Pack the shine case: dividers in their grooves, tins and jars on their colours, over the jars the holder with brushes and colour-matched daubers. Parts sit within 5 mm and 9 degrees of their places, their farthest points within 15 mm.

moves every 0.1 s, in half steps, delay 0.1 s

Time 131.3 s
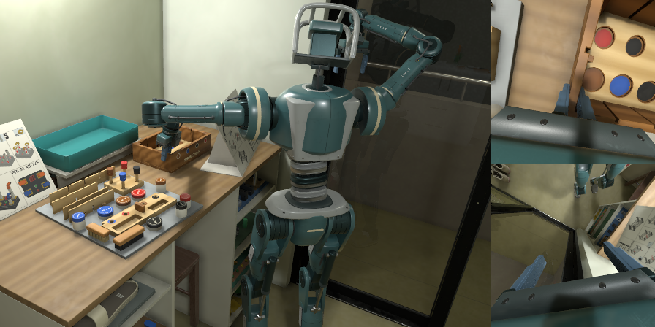C526 R613604698500600499403500475110e671568654 L426704674482598510546500589014e432626597

L505494431500490500500
L514494433500484500500
L524494435500482500500
L530494438499480499500
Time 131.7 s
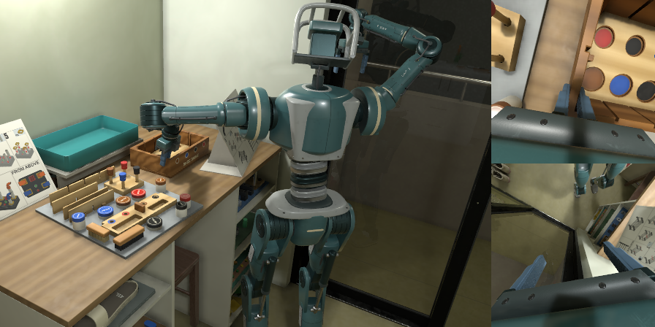C526 R613604698500600499403500475110e671568654 L429704662481598509541500591014e433623587

L534494442500478500500
L536494451500478500500
L533494459500478497500
L526496466500482500500
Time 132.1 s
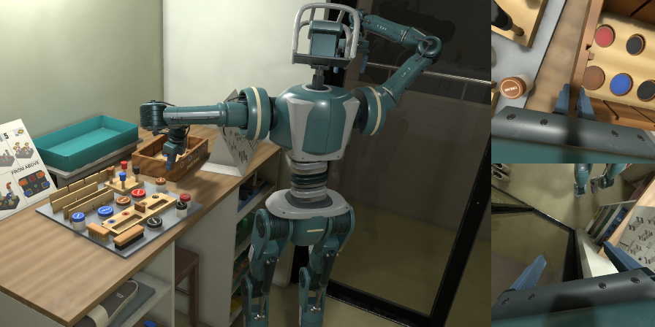C526 R612604698500600499403500475110e671568654 L436704654480598506531500595014e434622581

L521496473500484500500
L517496477500486500500
hold
hold
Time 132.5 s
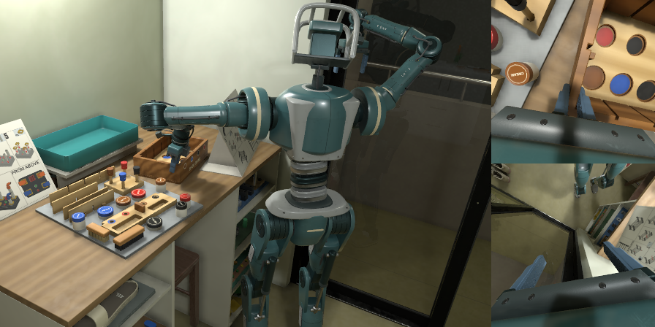C526 R612604698500600499403500475110e671568654 L439704651480598506526500597015e435621580

hold
hold
L500496492500494500518
hold
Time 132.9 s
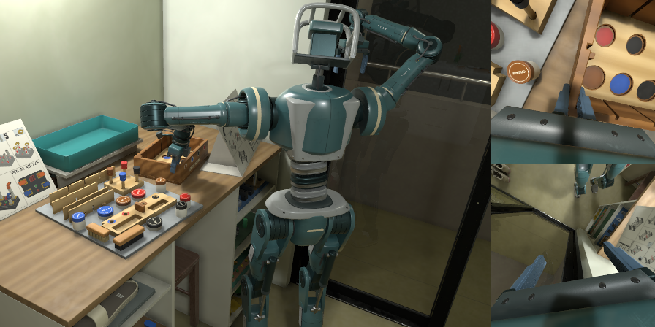C526 R613604698500600499403500475110e671568654 L439704650480598505526500597019e435621579

hold
hold
L499498501
L499484501
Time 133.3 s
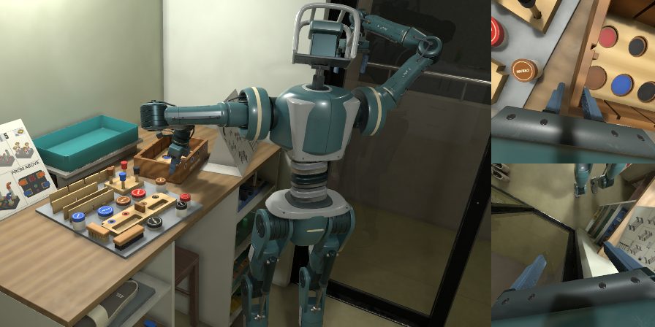C526 R613604698500600499403500475110e671568654 L439703649480598505524500597032e435621579

L499468501
L494446500500502500500
L489434497499508499500
L473442495499520499500e512498465
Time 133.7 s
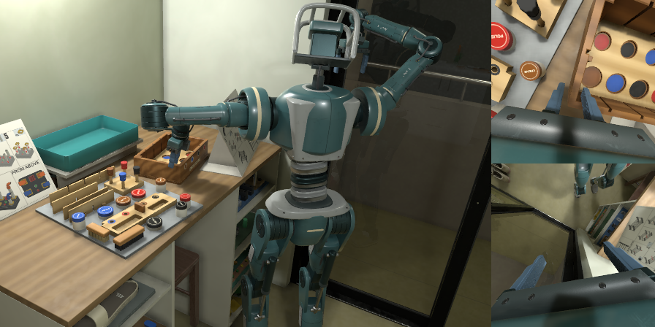C526 R613604698500600499403500475110e671568654 L438693649480598505526500597032e436619575

L458460492499532499500
L448474490499538496500
L447480489499540496488
L448484490497540497500
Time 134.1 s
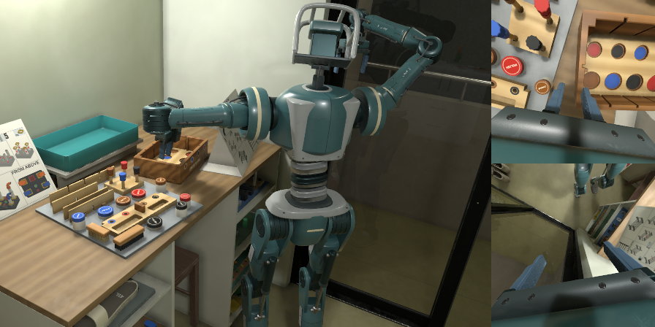C526 R613604698500600499403500475110e671568654 L428686647485598509550499587032e439619568

L450488489497540497500
L450490489497540497500
L448490488496540498500
L448492488496540498500
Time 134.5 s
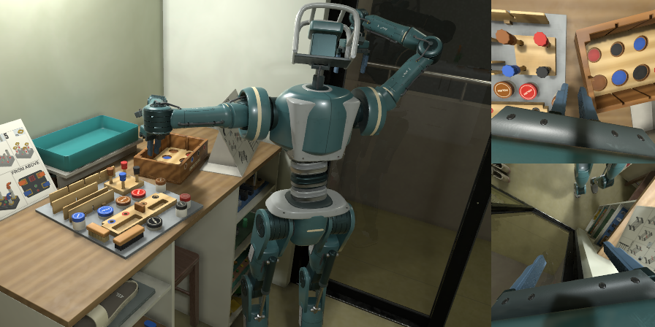C526 R613604698500600499403500475110e671568654 L417683645490599511573500569020e440618567

L450496489496540498500
L448496490496540498500e494510508
L447496489496540498500
L448498488496540498500
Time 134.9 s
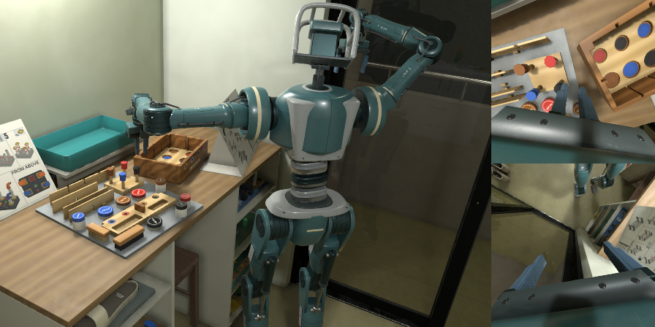C526 R613603698500600499403500475110e671567654 L406682643495599510590500545020e439619569

L450500486496540498500
L448502488494540500500
L448502488494540500500
L448504488494540500500
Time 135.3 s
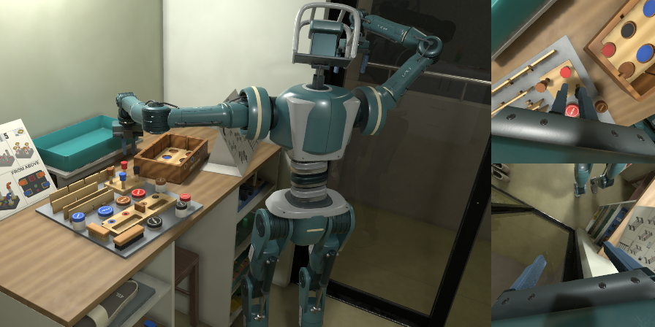C526 R613604698500600499403500475110e671567654 L395683640499600508599499517020e437620573

L447504486496540501500
L447508489496540501500
L447510486496540501500
L447512486496540501500
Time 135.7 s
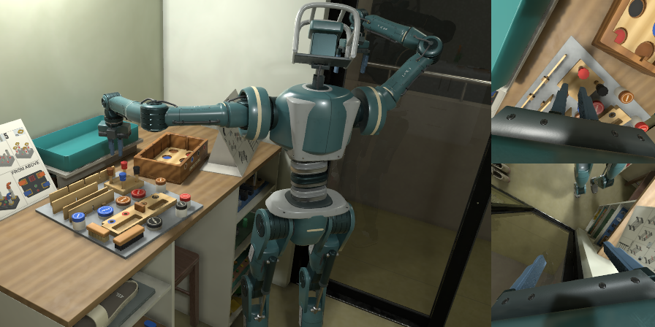C526 R613604698500600499403500475110e671567654 L384684637501600505599500487020e435621580

L447516486496540501500
L448522488496540501500
L448528488494540503500
L454536491494534503500
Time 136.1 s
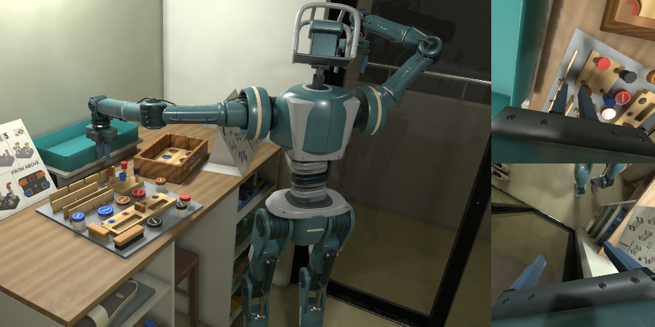C526 R613604698500600499403500475110e671567654 L373689634501600502591500459020e432623590

L462542491497528503500
L476540495499518501500
L489530497
L497516500
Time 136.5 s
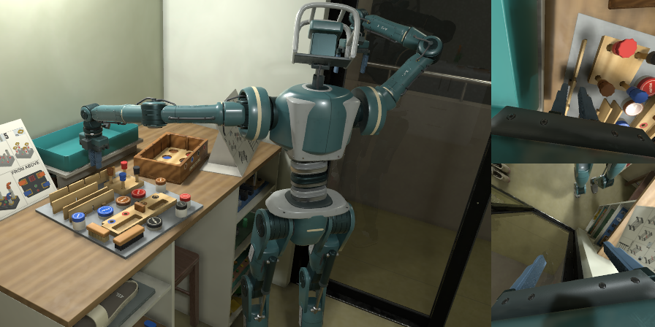C526 R613604698500600499403500475110e671567654 L367697633501600500585499447020e432626598

hold
L500500500500502500500
hold
hold
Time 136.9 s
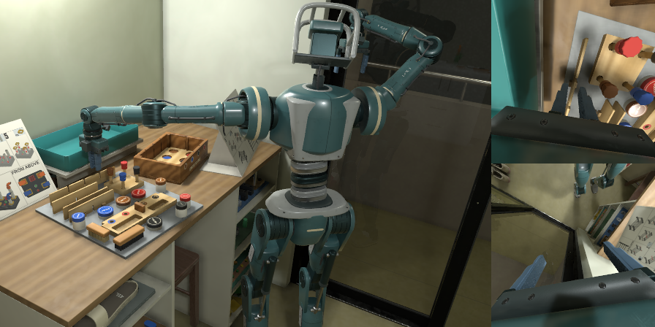C526 R613604698500600499403500475110e671567654 L367697633501600500584500446020e432626599

L503510497
L505522493501498501500
L502536493
L500542497
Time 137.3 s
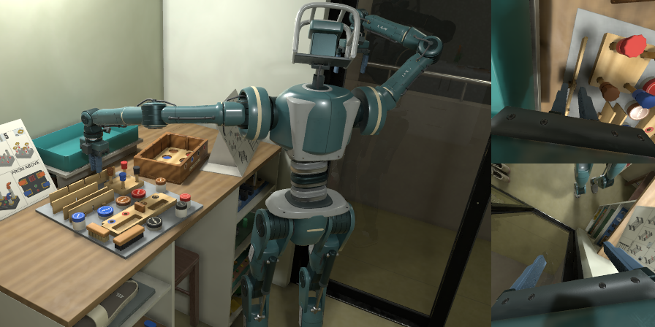C526 R613604698500600499403500475110e671567654 L368702632500600501585500447020e432627598

L501536501
L501524501
L499512499
hold
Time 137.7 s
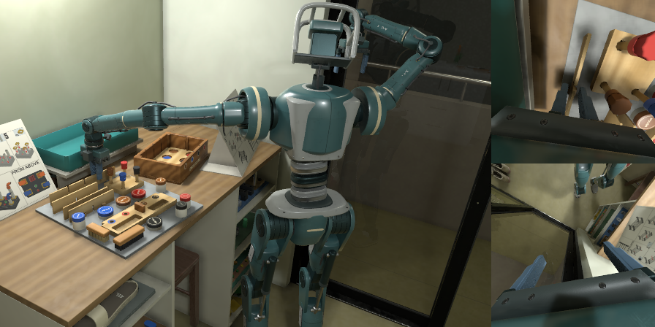C526 R613604698500600499403500475110e671567654 L368707632500600501585500447020e432629600

L500500500
L501500501499500499479
hold
hold
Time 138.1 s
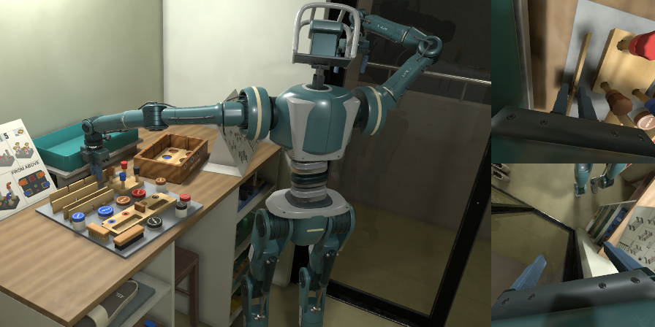C526 R613604698500600499403500475110e671567654 L368707632500600500585500447009e432630601

hold
hold
hold
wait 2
L500486500
